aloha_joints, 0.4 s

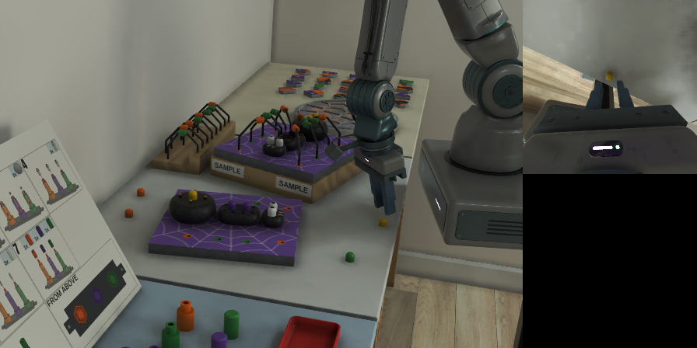R joints -7 26 21 146 -20 26 21, 266 102 845, -23 -11 -97, 44 -90 0, 26. Torso joints 521. Base. Camera 465 1450 1419, 3 -93 -36, -100 -5 5
[-0.126, 0.457, 0.361, 2.547, -0.356, 0.450, 0.361, 0.24, 0.521, 0.000, 0.000, 0.000]

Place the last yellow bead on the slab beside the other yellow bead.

[-0.132, 0.469, 0.351, 2.545, -0.365, 0.440, 0.365, 0.24, 0.521, 0.000, 0.000, 0.000]
